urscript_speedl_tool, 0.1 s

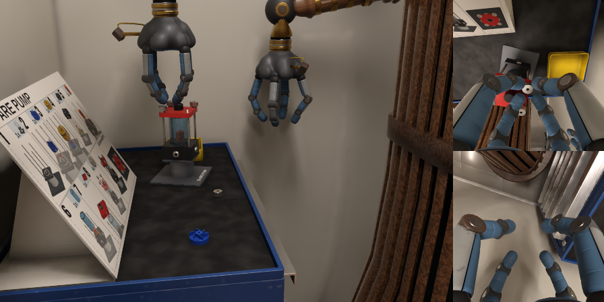R 141 279 1163, 0 100 0, -94 0 33, 66, tips 0 -43 179, 42 0 179, 0 42 179, -42 0 179. L -138 187 1013, 0 100 0, -74 0 67, 24, tips 0 22 179, 22 0 179, 0 -21 179, -22 0 179. Base. Camera 382, -1 31 95, 100 2 0

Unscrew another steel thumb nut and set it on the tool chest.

speedl(in_tool([0.000, 0.000, 0.000, 0.00, 0.00, 0.00]), a=5) # right
rq_move(169) # right
set_thumb([0.000, 0.000, 0.000]) # right
set_index([0.000, 0.000, 0.000]) # right
set_middle([0.000, 0.000, 0.000]) # right
set_ring([0.000, 0.000, 0.000]) # right
speedl(in_tool([0.002, 0.000, 0.024, 0.01, 0.00, -0.04]), a=5) # left
rq_move(232) # left
set_thumb([0.000, -0.033, 0.005]) # left
set_index([-0.024, 0.000, 0.000]) # left
set_middle([0.000, 0.025, 0.000]) # left
set_ring([0.030, 0.000, 0.000]) # left
set_base([0.000, 0.000, 0.00])
